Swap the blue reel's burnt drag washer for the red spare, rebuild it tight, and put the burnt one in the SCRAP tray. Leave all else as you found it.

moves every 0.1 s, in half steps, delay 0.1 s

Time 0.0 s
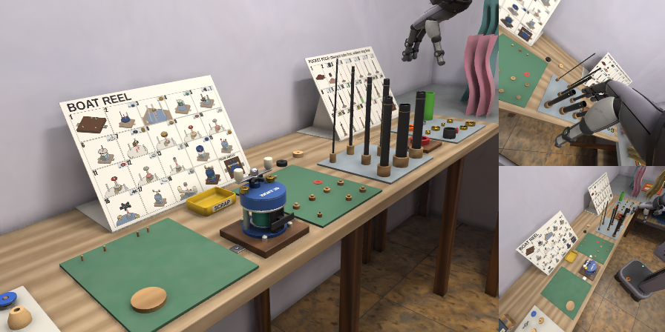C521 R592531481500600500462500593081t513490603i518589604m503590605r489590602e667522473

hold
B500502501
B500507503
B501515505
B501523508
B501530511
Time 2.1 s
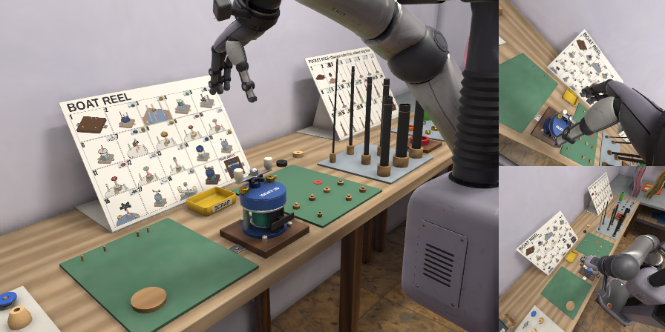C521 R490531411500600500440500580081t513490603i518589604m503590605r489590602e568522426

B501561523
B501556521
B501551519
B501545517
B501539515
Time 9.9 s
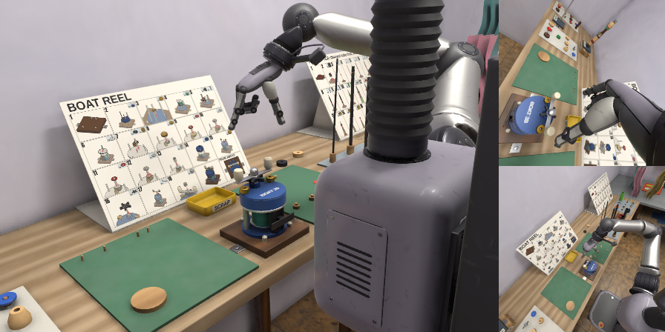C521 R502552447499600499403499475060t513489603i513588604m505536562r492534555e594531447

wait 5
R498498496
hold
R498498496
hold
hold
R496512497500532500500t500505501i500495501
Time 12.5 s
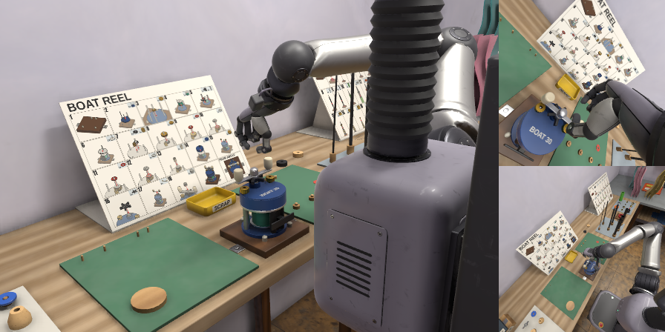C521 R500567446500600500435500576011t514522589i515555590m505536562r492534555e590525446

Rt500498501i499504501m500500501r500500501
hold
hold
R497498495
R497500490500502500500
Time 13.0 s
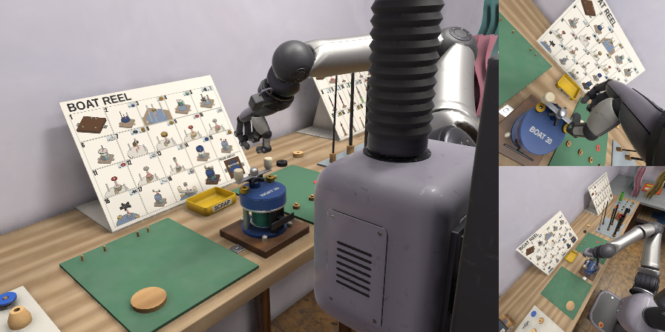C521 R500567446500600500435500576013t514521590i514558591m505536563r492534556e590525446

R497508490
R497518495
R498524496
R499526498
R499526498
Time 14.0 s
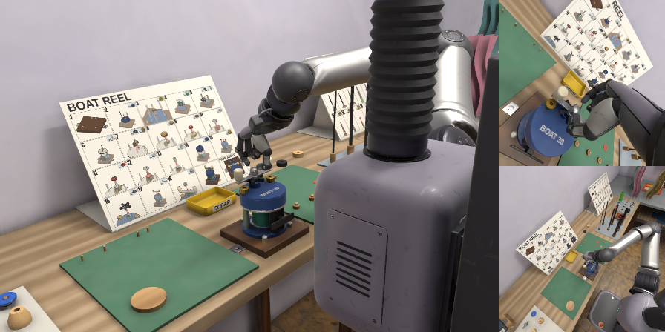C521 R500575445500600500436500577014t514521590i514558591m505536563r492534556e588526447

R499516498
hold
hold
hold
Rt500504500i500496500
R498500501t500505500
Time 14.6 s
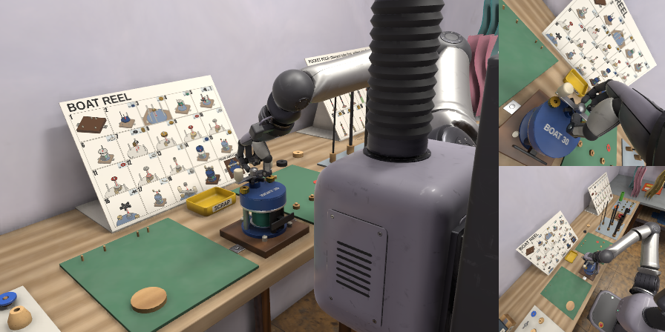C521 R500578445500600500436500577014t514521590i514558591m505536563r492534556e588527448

Ri500496500
Ri500495500
R499500498
Rt500496500i501495500
Rt500498500i500499500
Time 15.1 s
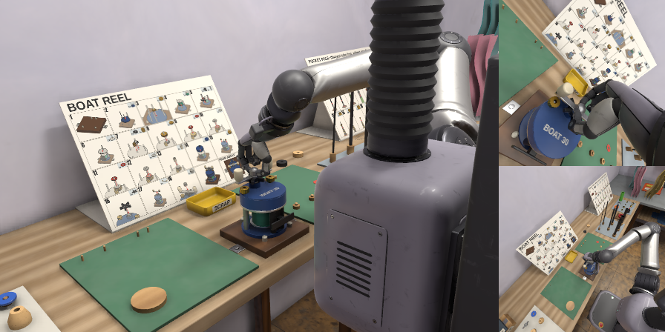C521 R500578445500600500436500577006t514525590i515552592m505536563r492534556e588527448

Rt502512494i503488493m500500498r500500498
Rt503524487i505479484m500500497r500500497
Rt505531477i506473474
Rm500500497r500500498
Rt506531476i507472472m500500497r500500498
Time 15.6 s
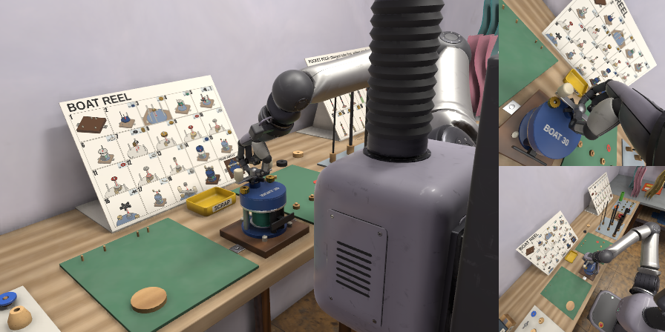C521 R500578445500600500436500577004t514527590i516551592m505536560r492534553e588527448

Rt505528479i506472475r500500498
Rt505524482i506473478m500500497r500500498
R498500501502492499500t506528477i507470472r500500498
R498500501502476499500t506529475i508470470m500500497r500500498
R498500501500462500500r500500498
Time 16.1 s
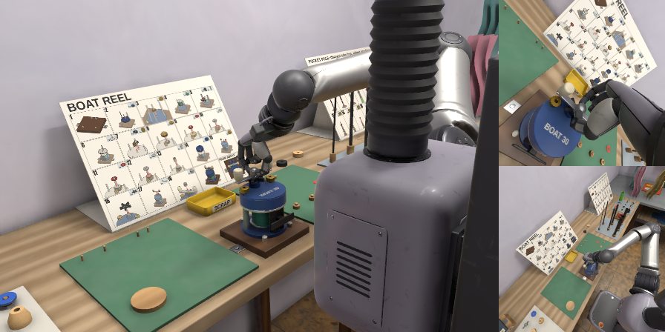C521 R500578445500600500434500575003t514529590i515552592m505536556r492534550e588527448

R498500501500454500500m500500498r500501498
R496500500500450500500m500501498
R496500500500450500500
R496500500500450500500
R495500498500450500500r500501499
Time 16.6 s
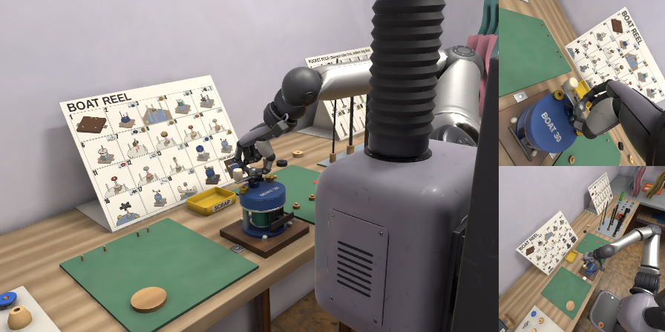C521 R500578445500600500412500548003t518530590i515553592m505537553r492535548e594533448

R495500498500448500500
R496500496500448500500t501526476i509469469
R496500497500448500500
R496500497500448500500e500518504
R496500496500456500500
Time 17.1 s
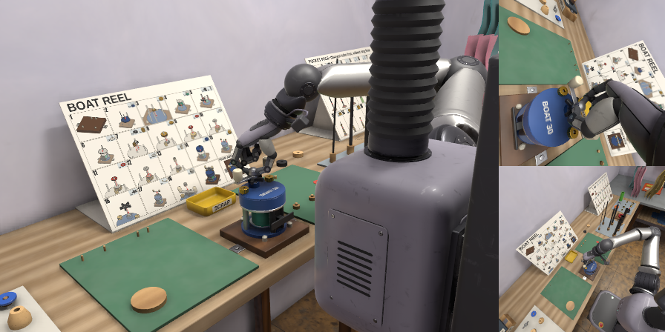C521 R500578445500600501401500512002t521530590i515553592m505537553r492536547e597538448

hold
hold
R497500495500496500500t497526477
hold
hold
hold
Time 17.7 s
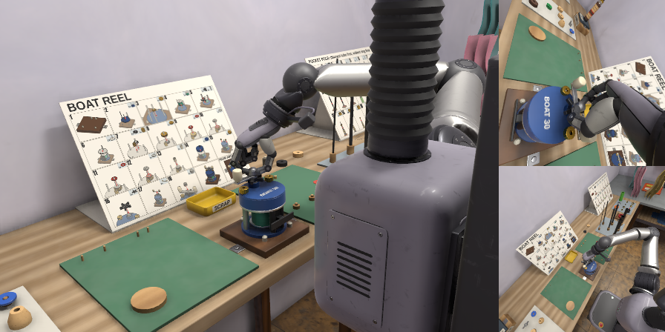C521 R499578445500600501400500497002t521530590i515553592m505537553r492536547e597539449

Rt499526478i508470471
Rt498514491i504481489
Rt500499500i500499500
Rt500499500i500502500
Rt500498500i499504500
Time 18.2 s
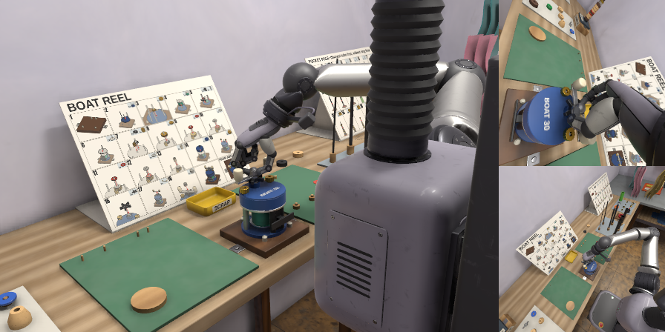C521 R499578445500600501400500497003t520529590i515552592m505537553r492536547e597539449

Rt500497500i499506500
Rt498492500i499505500m500499503r500499502
Rt496493500i500502500m500499506r500499504
Rt496496500m500499506r500498505
Rt496499500m500500505r500499505
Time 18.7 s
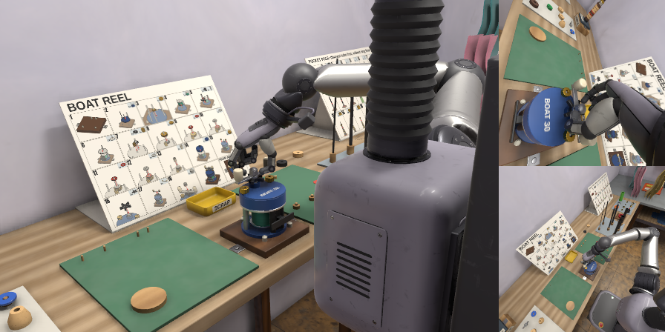C521 R499578445500600501400500497013t518521590i514558592m505536557r492535550e597539449

Rm500500504r500499504
R499500498499520498500r500500503
R500500500499552498500m500500502
R500500500500582500500
R499498498501596502500r500500501e483468497
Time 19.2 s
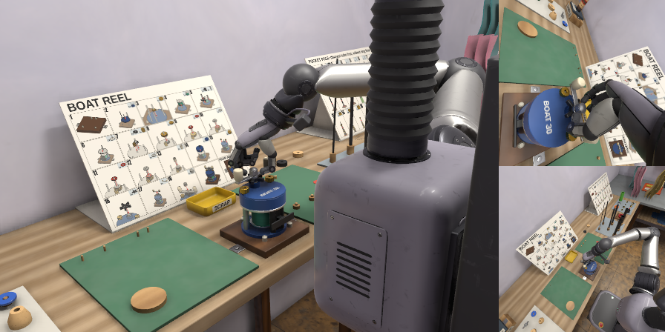C521 R499579445501600500401501514013t515521590i514558592m505536562r492534555e597538448

R499498498501600502500
R499498498501600502500
R499498498501580502500
hold
R499498498500518500500
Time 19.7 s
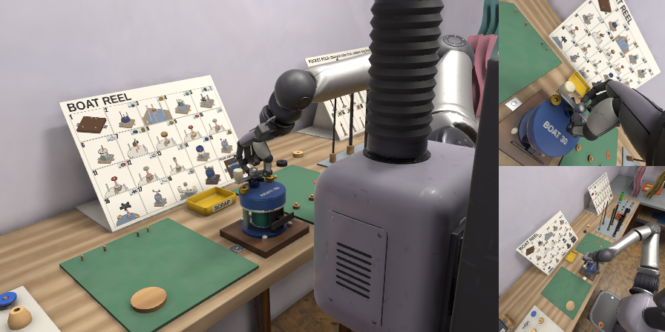C521 R500578445500600500432500574013t515521590i514557592m505536562r492534556e590528448

hold
hold
Rt500501500i500499499
R497500499t500505500i501494499
hold
Ri500495500
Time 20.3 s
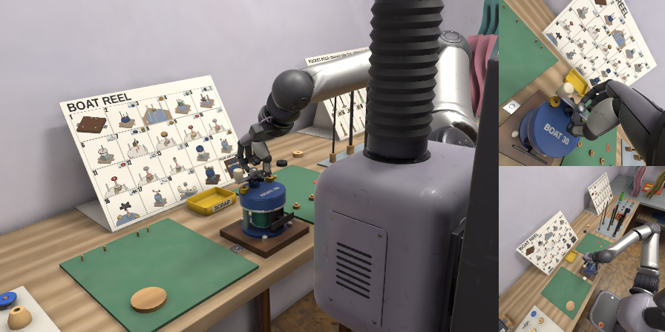C521 R500578445500600500435500576011t515522590i514556591m505536562r492534556e588526447

Ri500496500
Ri500500501
Rt500503498i501494497r500500499
Rt502517490i504482488m500500498r500500498
Rt505527480i507474477m500500497r500500497
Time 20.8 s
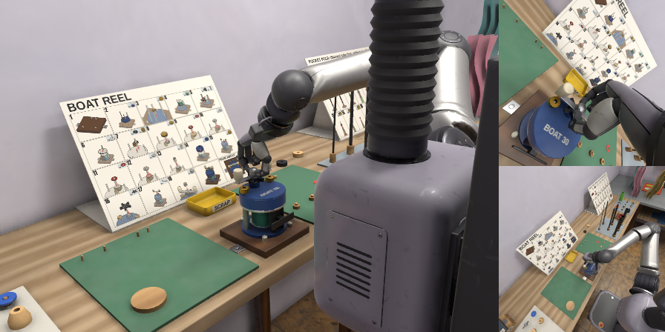C521 R499578445500600500435500576005t514527590i515551591m505536562r492534555e588526447

Rt505529477i507473474
Rt505531476i508471473m500500497r500500498
Rt505530475m500500497r500500498
Ri508470472r500500498
Ri508470471m500500497r500500498
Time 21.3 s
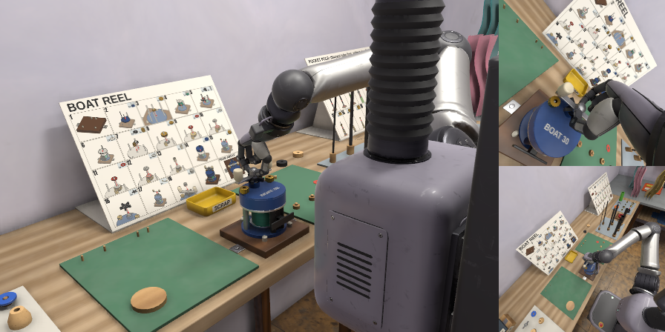C521 R500578445500600500435500576003t515528590i515552592m505536557r492534552e588526447

R497500499500498500500
R497500499500484500500m500500498r500500498
R497500499500468500500
R496500500500456500500m500501498r500501498
R496500500500452500500
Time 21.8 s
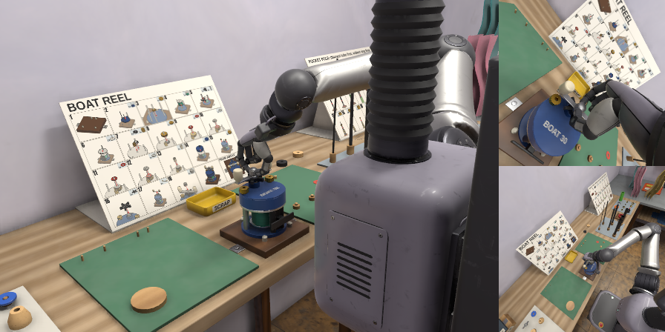C521 R500578445500600500427500568003t516529590i515552592m505536554r492534549e590528448

R496500500500450500500
R496500500500448500500
R496500500500448500500r500501499
R496500500500448500500
R496500497500448500500
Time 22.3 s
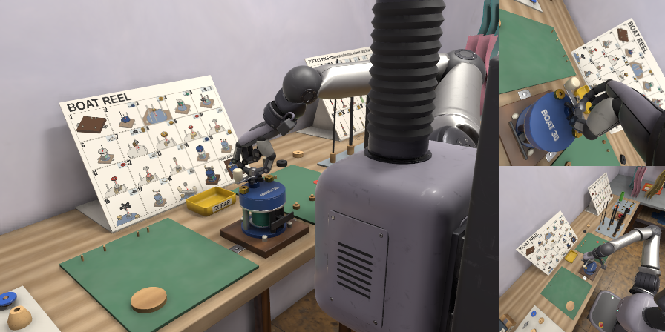C521 R500578445500600500407500537003t515529590i515552592m505537553r492535548e595535448

R496500497500450500500
R496500497500450500500
R495500498500452500500
R495500498500466500500
hold
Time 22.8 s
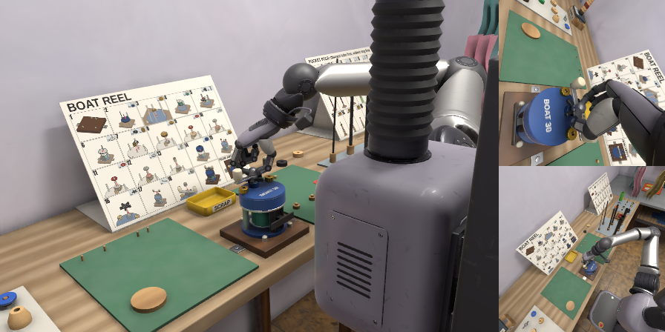C521 R499578445500600500400500501003t515529590i515552592m505537553r492536547e597538448

hold
R499500498500498500500
hold
hold
R496500497
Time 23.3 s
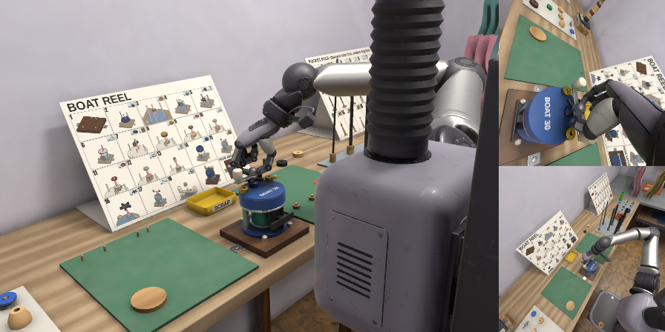C521 R499578445500600500400500497003t516529590i515552592m505537553r492536547e596538448

Rt502518488i505479486
Rt500502499i500497499
Rt500499500i500501500
Rt500498500i500504500
Rt500497499i499505500
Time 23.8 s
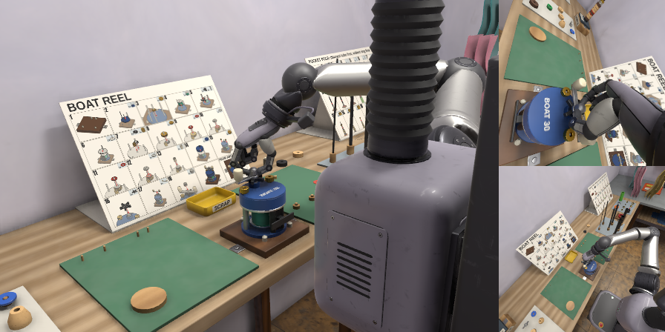C521 R499578445500600500400500497005t515527591i515552592m505537553r492536547e596538448

Rt500493499i499507500m500500502r500499502
Rt499493500i499503500m500500505r500499504
Rt499496501r500499504
R499492498m500500505r500499505
R499476498t499501500m500500505r500499505
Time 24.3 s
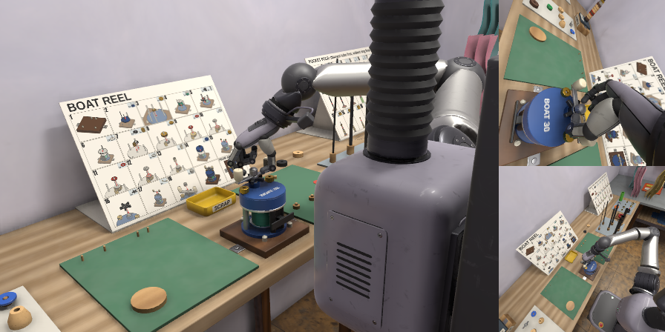C521 R499578445500600500400500497015t515520591i514558592m505537557r492534551e596538448

R499460498t500501500m500499504
R499450498e497492499
R499456498m500500501
R499474498
hold
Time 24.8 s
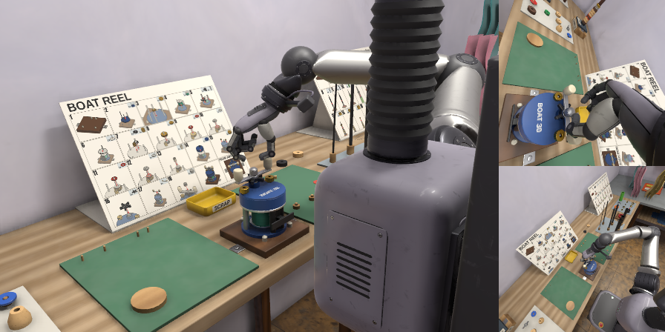C521 R499570445500600500400500497014t514521591i514558592m505536562r492533555e596537448

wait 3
Rt500498503i499503504
Rt500491510i498512511
Rt500479513i498523512
Rt501474510i500526507
Rt499478504i501517502
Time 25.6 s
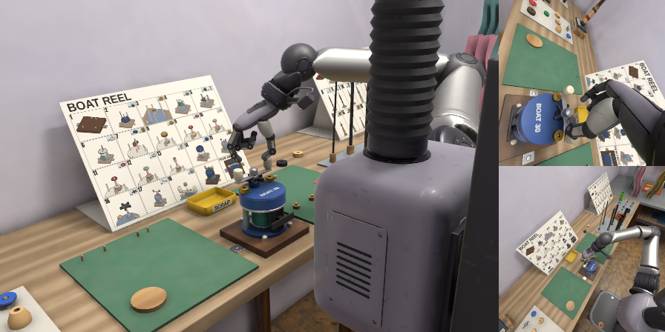C521 R499570445500600500400500497029t514512600i512570603m505537562r492533555e596536448

Rt498488499i501509499
Rt498494499
hold
hold
R500498500500542500500t500512501i500493501
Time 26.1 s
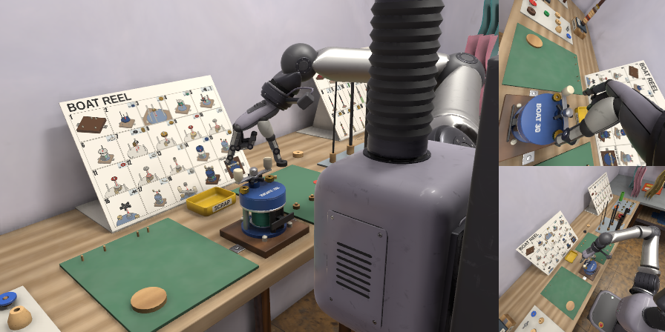C521 R499570445500600500400500497059t513490603i513587605m505537562r492533555e596536448

R502498499500584500500t500517501i500488501
R501498497502616499500i500488500
R501498497502624499500t500512500e465434488
R499498498501626502500t500514500i500493499
R497498499501626502500t500514500i500489500
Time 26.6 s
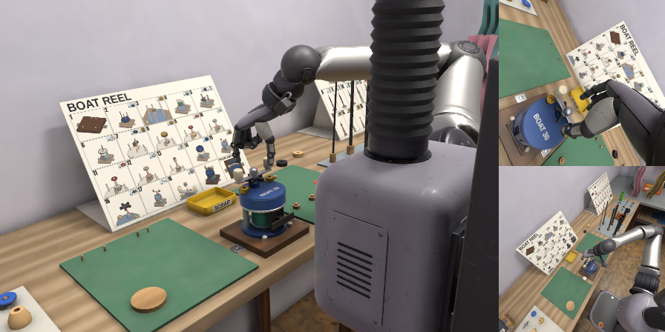C521 R500570445502600500414502552036t513506604i513573605m505537562r492533555e594529446

R499498498503628501500t500512500i500488500
R499498498503614501500t500502500i500488500e403420473
R499498498503542501500t500502500i500495500
R497500499501460502500t500499500i500497500
R500500500498402501500t501515496i502485496m500500499r500500499
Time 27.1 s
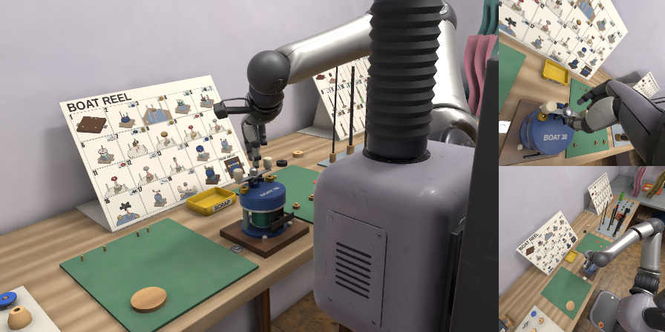C521 R499570444501600500479500598016t513519605i513559605m505537562r492533555e577512441

R499498498498380501500t500502500i500498500m500500501r499500500e592594527
R497498499500374500500t501516495i502484495m500500499r500500499
R496498500501374502500t499495502i499506502m500500501r500500501
R497498499501374502500
R498498501501380502500
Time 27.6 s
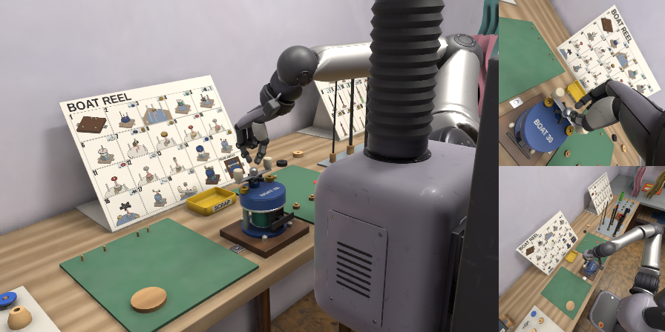C521 R499570445501600499414502550000t513530602i514547603m505537562r492533555e594529446

R498498501502416504500
R496498500502456504500
hold
R499500498
hold
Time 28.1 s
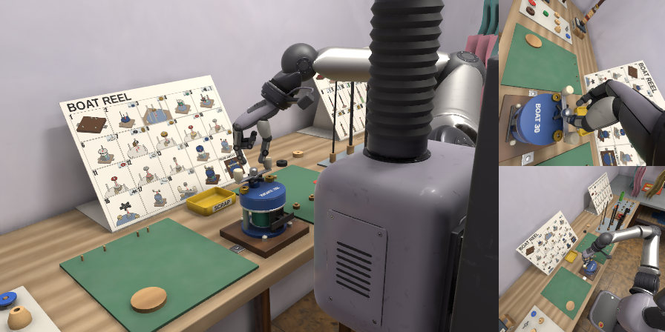C521 R499569445500600500400500496012t512522605i513556606m505537563r492533556e596536448

hold
hold
R499498498500508500500
R499500498499542498500
R501500497499582498500e497482495
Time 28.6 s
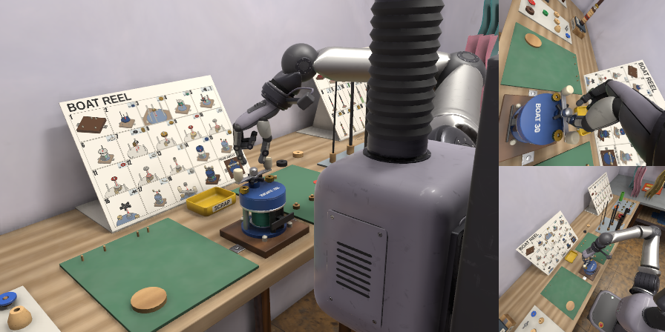C521 R499569445500600500400500499012t512522605i513556606m505537563r492533556e596536448

R501500497499612498500
R501498497503624501500
R499496498503626501500
R499498498503626501500
R500498500501628502500e405406472
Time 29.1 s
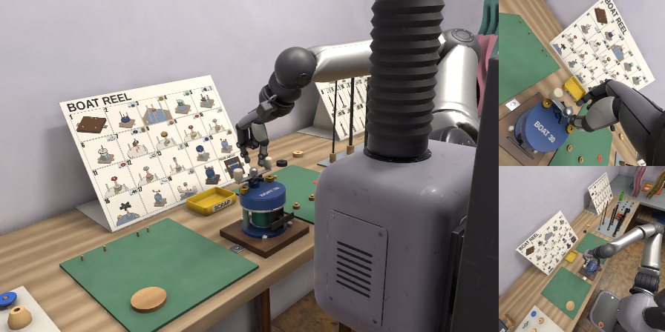C521 R500570445501600500432501574012t512522605i513556606m505537563r492533556e591525446

R500498500503620501500
R500504500503584501500
R499512498500544500500
R501518497
R502520499
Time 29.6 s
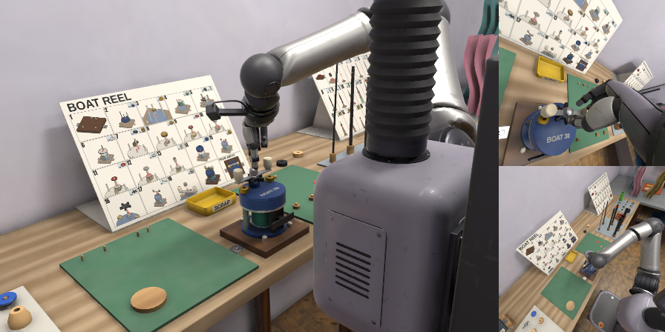C521 R500571445501600500492500600012t512522605i513556606m505537563r492533556e574510440

R499520498
R499518498
R498512496
hold
hold
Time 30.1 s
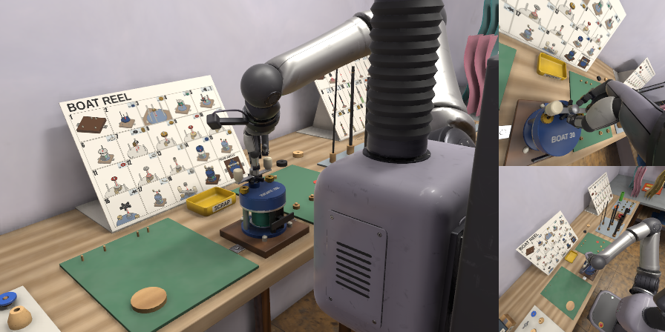C521 R500575445500600499492501600012t512522605i513556606m505537563r492533556e573511441

hold
R497498499503500501500t500507500i500495500
Ri500494500
Rt500508500i500493500
Rt501504499i501496499
Rt501508497i501493497m500500498r500500498
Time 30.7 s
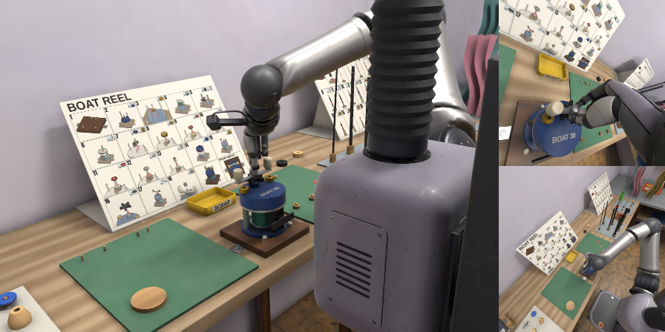C521 R500575445500600500492500600005t512527606i513551606m505537563r492533556e572510441

R497500499500492500500t502510496i502491496m500500497
R497498499500456500500t501511496r500500497e540530518
R497498499500416500500m500500497
R497498499500386500500t502511497i501491497m500500497r500500498
R497498499500376500500i501490497r500500498
R496498497500372500500m500500497r500500498e590602519
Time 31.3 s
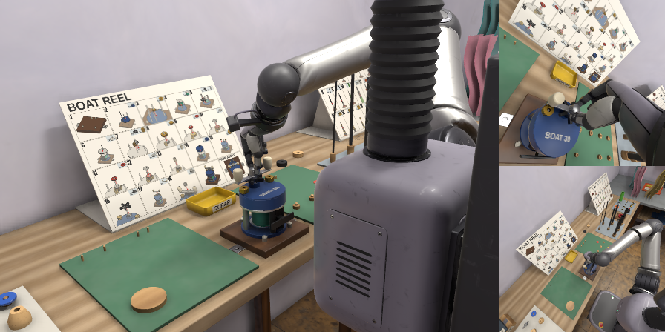C521 R500575445501600500454500589003t512528604i513551605m505537559r492534553e583518444

R495498498500372500500r500500498
R496498500501370502500i502489496m500500497r500500498
R497498499501370502500
R497498499501370502500m500500498r500501498
R496498497501372502500
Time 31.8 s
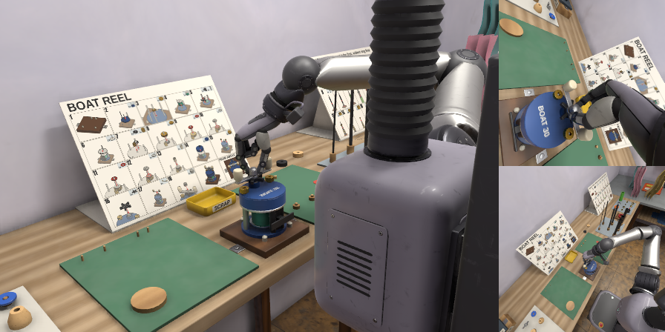C521 R499575445501600500401501512003t512528604i513551605m506537555r492534550e596535448

R496498497501370502500e446500525
R497498495498370501500m500501499r500501499
R497498495498370501500
R497496495498370501500
R499498494498370501500e396492521
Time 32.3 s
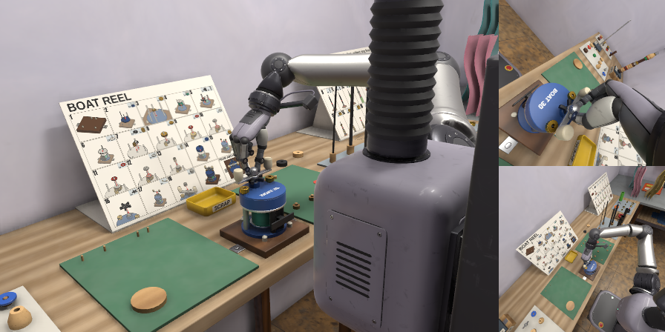C521 R499575445501600501434501425004t513528604i513551605m506538553r492535548e584535453

R500498496498370501500t500511497r500501499
R500498496500372500500
R500498496500372500500
R502498495500372500500e411476487
R503498496500370500500e419452473
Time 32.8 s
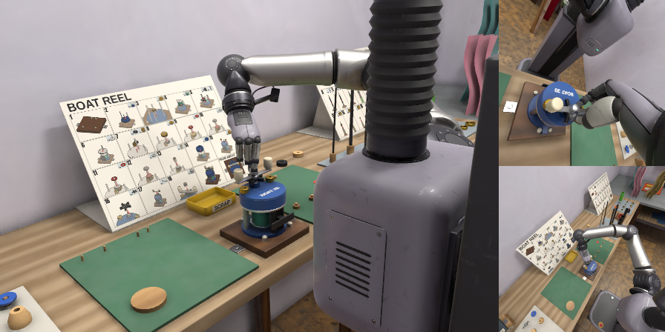C521 R499575444500600500525500403003t513529605i513551605m506538553r492536547e562533455

R501498497500372500500e433434460
R502496499502380499500
R502496499501416497500
R502498499499456498500
hold
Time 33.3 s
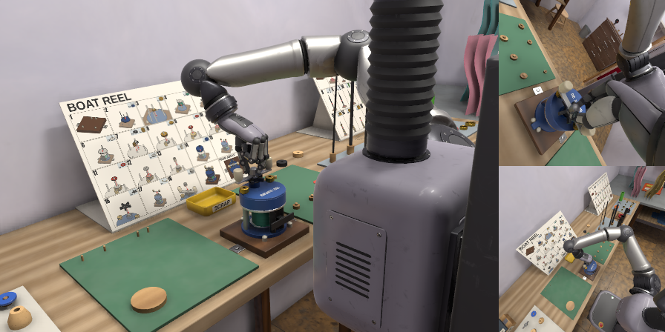C521 R499575444500600500591500459003t512529605i513551605m506538553r492536547e549524449

hold
hold
Rt501508498i501492498
Rt500503499i500497499
Rt500499500i500501500
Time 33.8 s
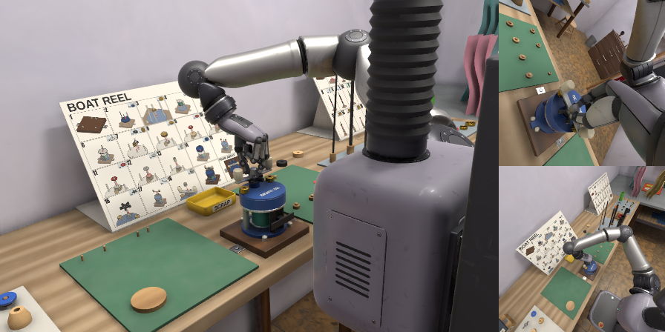C521 R499575444500600500594499465004t512528605i513552605m506538553r492536547e548524449

Rt500498500i500502500
Rt500497500i500503500
Rt500496500i500504500
Ri500503500
Rt501497500i500501500m500499504r500499503
Rm500498506r500498505
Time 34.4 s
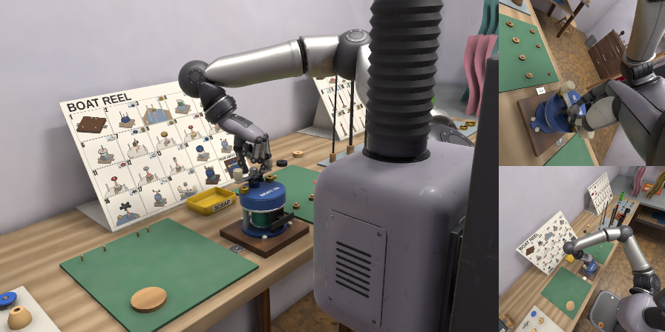C521 R499575444500600500594500465011t512523605i513556605m506538553r492536547e548524449

Rm500498506r500498506
R499498498500506500500i500501500r500499505
R499498498503542501500m500500503r500500504
R499498498503584501500
R499498498500614500500
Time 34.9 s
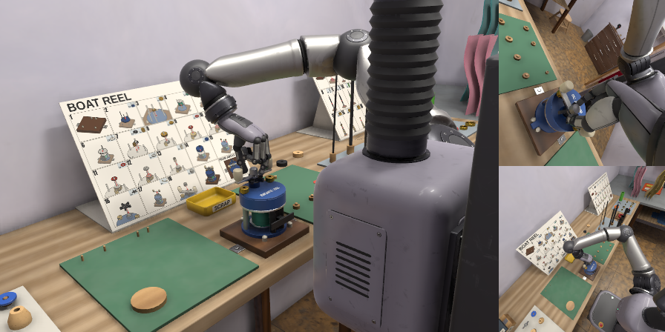C521 R499575444500600501588500453012t513522605i513557605m506536560r492534554e549524449

R500498500500626500500m500500502
R498498501500628500500m500501501
R497498499500628500500
R499498498498628501500
R499498498498628501500
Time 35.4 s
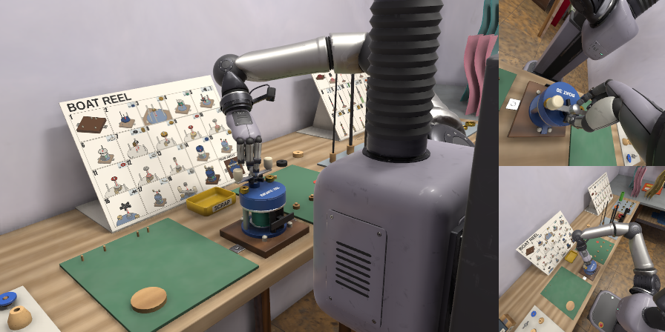C521 R499575445500600501513501401012t513522605i513557605m506537562r492534555e561523451

R500498500498628501500
R500498500500628500500
R499498498500628500500
R499498498501628502500e591496463
R499498498501626502500e579502465
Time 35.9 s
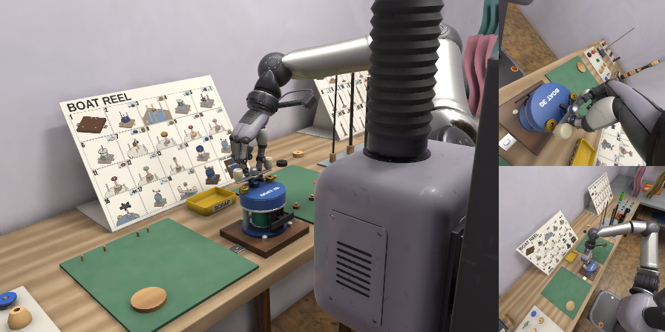C521 R499575445501600501426502433012t513522605i513557605m506537562r492534555e583523447

R498498496499622503500e557482458
R498498496499614503500e537474461
R498496496499604503500e522480473
R499496498501600502500e506486486
R500498500500606500500e486476489
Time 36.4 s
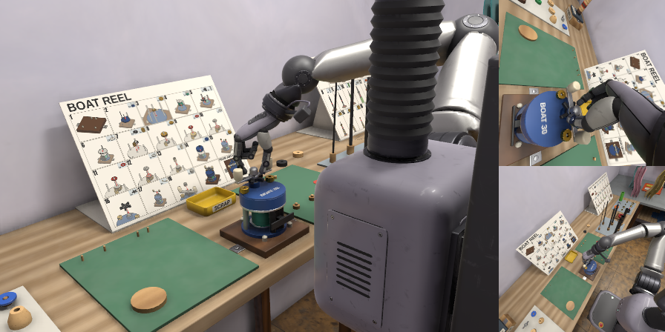C521 R499575445501600500401501514012t513522605i513557605m506537562r492534555e595519439

R500498500500614500500e464468496
R499498498501620502500e441468507
R498498501503626501500e420472518
R498498501501628502500e398464511
R497498499501622502500
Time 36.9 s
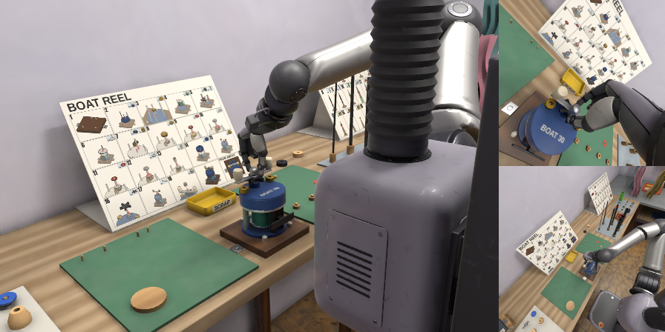C521 R500575445501600500447501585012t513522605i513557605m506537562r492534555e587514439

R498498496503586501500
Re456480489
hold
hold
hold
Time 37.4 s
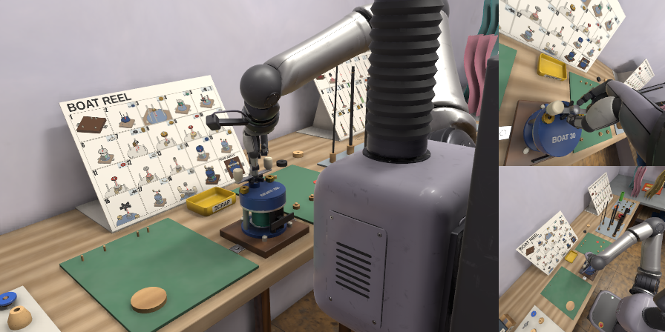C521 R500575445500600500492500600012t513522605i513557605m506537562r492534555e572507438

R498498496500500500500t500505500i500496500
Rt500506500
Rt500506500i500496500
Rt500505500i500495500
Rt500501499
R500500500500494500500t500503499i500498500
